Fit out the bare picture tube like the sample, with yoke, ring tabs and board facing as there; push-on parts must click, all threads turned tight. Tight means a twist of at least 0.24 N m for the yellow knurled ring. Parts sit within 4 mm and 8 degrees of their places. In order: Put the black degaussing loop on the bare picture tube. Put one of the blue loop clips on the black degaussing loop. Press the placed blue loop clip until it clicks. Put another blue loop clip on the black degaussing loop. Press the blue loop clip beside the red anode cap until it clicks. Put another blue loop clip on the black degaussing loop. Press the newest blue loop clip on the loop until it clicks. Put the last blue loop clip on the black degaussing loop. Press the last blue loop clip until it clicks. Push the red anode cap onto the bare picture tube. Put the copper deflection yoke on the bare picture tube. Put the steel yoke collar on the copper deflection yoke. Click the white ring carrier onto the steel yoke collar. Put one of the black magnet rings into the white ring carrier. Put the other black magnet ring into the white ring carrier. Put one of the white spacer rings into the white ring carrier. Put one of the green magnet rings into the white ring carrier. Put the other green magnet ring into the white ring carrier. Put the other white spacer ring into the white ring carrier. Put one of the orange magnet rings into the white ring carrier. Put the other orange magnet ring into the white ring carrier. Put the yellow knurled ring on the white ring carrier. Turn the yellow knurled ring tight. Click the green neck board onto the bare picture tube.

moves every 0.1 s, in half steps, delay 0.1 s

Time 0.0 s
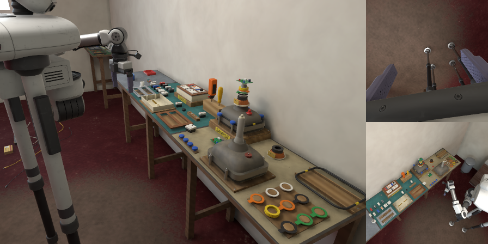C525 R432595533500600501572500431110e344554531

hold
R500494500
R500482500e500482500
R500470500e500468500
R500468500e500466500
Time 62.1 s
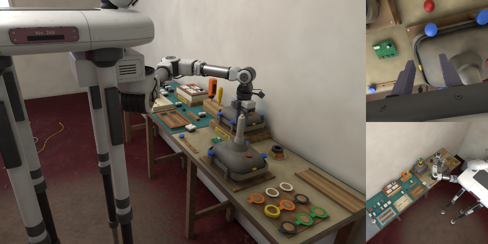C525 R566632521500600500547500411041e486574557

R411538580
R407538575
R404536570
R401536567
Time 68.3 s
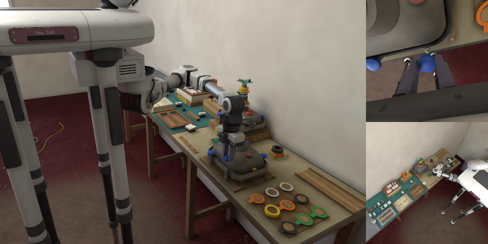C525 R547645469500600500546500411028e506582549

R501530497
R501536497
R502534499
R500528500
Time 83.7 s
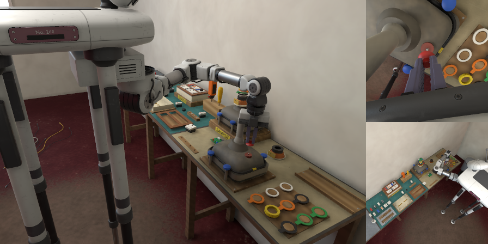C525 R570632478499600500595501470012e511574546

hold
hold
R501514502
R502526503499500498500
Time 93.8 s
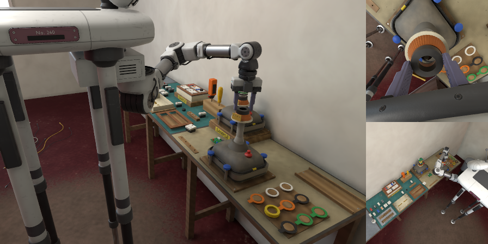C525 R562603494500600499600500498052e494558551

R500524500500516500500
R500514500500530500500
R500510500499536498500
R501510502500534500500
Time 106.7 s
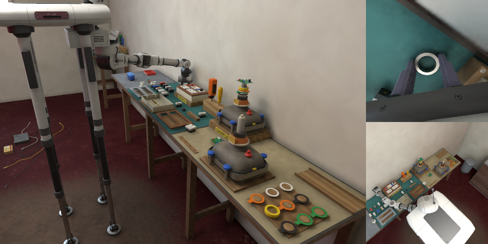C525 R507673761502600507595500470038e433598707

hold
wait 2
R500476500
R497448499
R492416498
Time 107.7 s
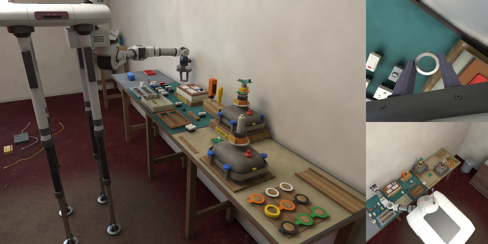C525 R504647759502600507595500470038e424586712

R473376486
R474378481
R477380470
R485390448
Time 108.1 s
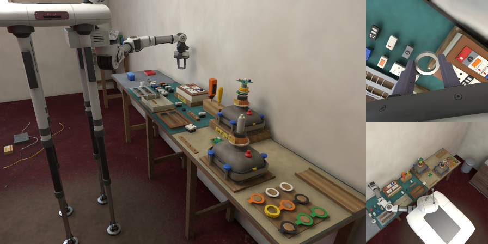C525 R498621755502600507595500470038e416572714

R490404426
R500426404501502502500
R508450390e486478497
R515474379e501488497
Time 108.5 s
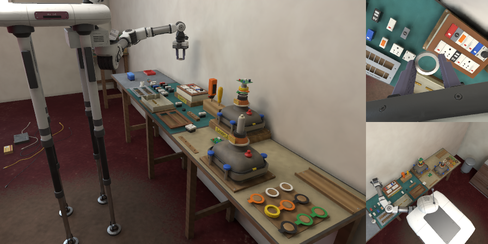C525 R497602738502600508595500470038e410561713

R520490375
R524496373
R524498373
R524498373
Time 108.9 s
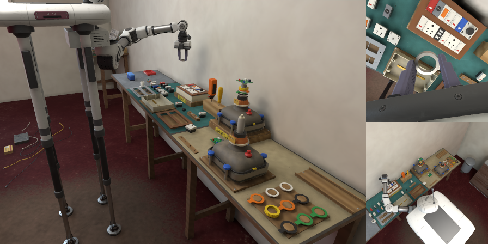C525 R502599712502600508595500469038e412558712

R522498374
R522500374
R522500374
R523498376
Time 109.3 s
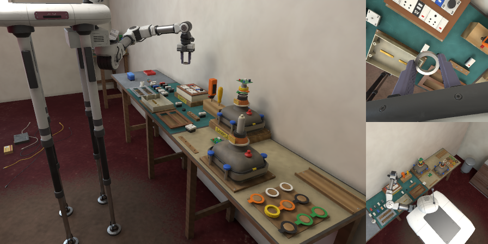C525 R507599685502600507595500470038e420555709

R523496376
R522498374
R522498374
R523498376
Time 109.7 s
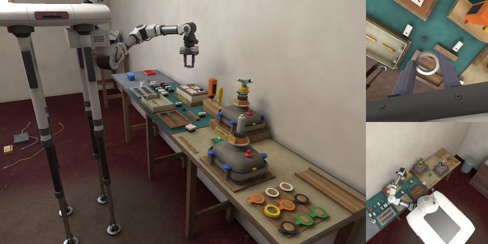C525 R512598658502600507595500470038e433552702

R523498376498502501500
R523498376
R523496376500500500500
R523496376
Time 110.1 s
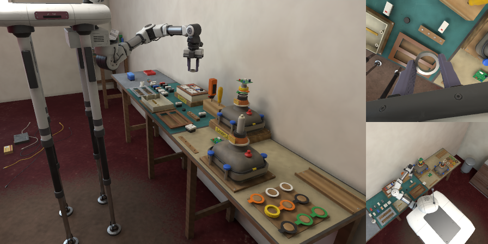C525 R518598632502600507595500469038e449550690

R522496374
R522498374
R523498376
R523498376
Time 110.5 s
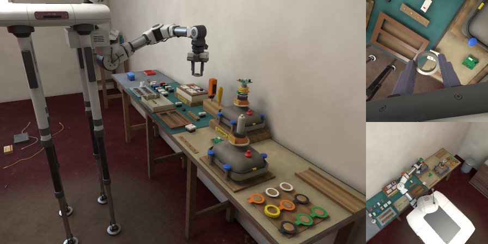C525 R523597605502600507595501469038e463548672

R523498376500502500500
R523498376
R523498376
R520498383
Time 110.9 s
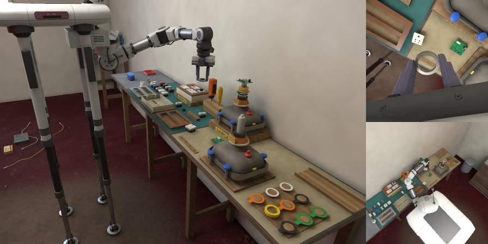C525 R528597578501600507595501468038e473549649

R519498393
R516498418
R511498444
R507500473
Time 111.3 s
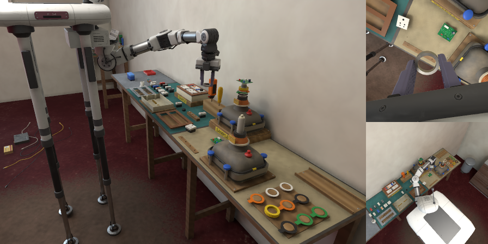C525 R532596557502600507595501468038e477551626

hold
hold
hold
B500499500
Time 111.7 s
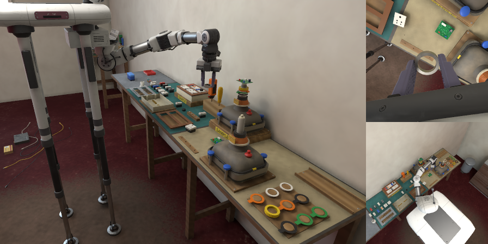C525 R532596555502600507595500468038e477552622

B500495500
B500489500
B500483500
B500477500
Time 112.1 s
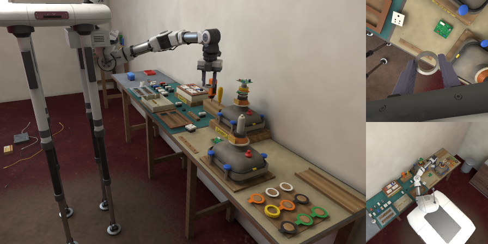C525 R534596553502600507595500468038e478552620

B499473500
B499469500
B500465500
B500461499
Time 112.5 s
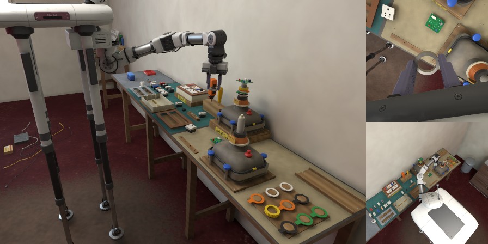C525 R539596542502600507595500468038e483552610

B499459499
B499458500
B500458500
B500458500
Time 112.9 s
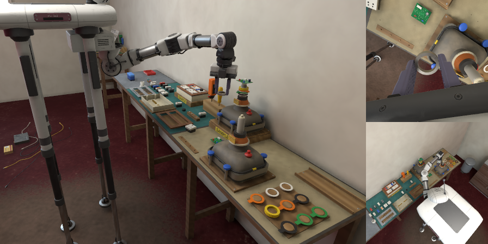C525 R547596526502600507595500468038e491552595

B500459500
B499460500
B499463499
B499466500
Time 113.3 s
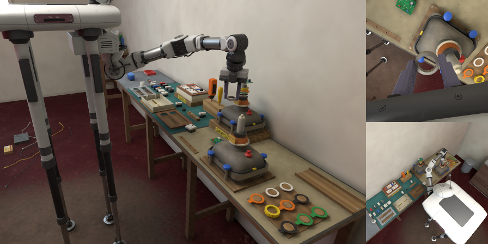C525 R555596510502600507595500468038e499552579

B500470500
B500475500
B500480500
B500486500
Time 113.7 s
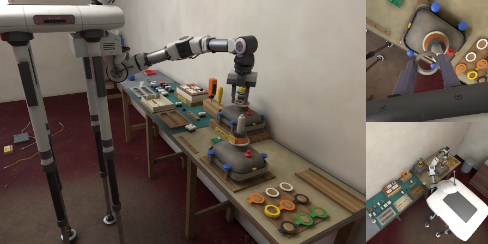C525 R560596499502600507595500468038e504552567

B500491500
hold
hold
hold
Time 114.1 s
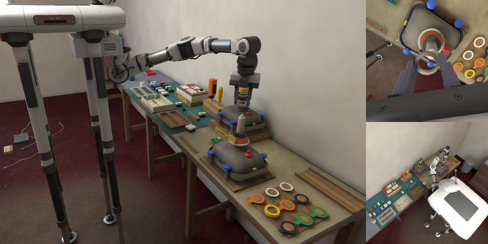C525 R561596496502600507595500468038e506552563

hold
hold
R499516494
R497530490
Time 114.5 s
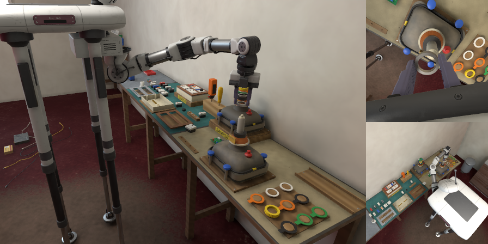C525 R561597496502600507595500468038e506552563

R497538490
R498532492
R498518497
hold
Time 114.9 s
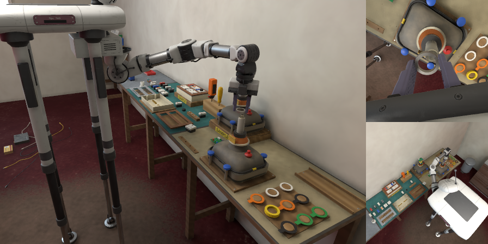C525 R561604494502600507595500468038e507555563

hold
R511512498498500501500
R517524497496500500500
R512530497
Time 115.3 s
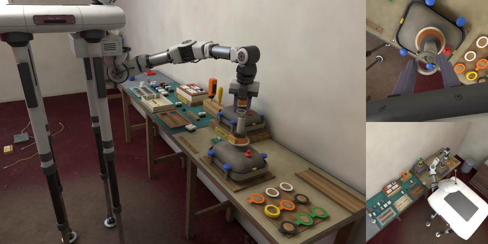C525 R562605494502600506595500468038e508556563

R504526500500498500500
R500520500500484500500
R499516498500470500500
R500512500500464500500
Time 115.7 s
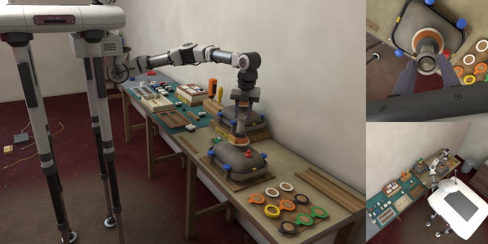C525 R563611494501600505597500476038e508559563

R500512500502466499500
R500524500500478500500
R500540500500492500500
R501552502
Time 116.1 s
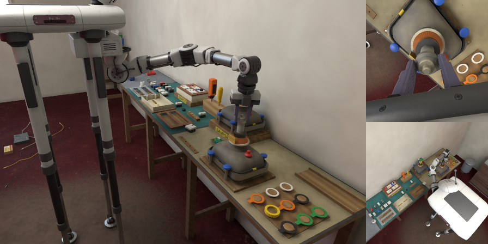C525 R563615494500600506600500495038e509560562

R500554500
R500544500
R500530500500500500511
R500516500
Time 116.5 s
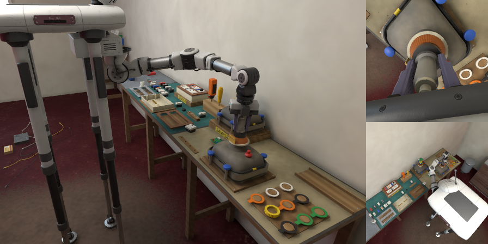C525 R563625494500600506600500495038e510565564

hold
hold
hold
hold
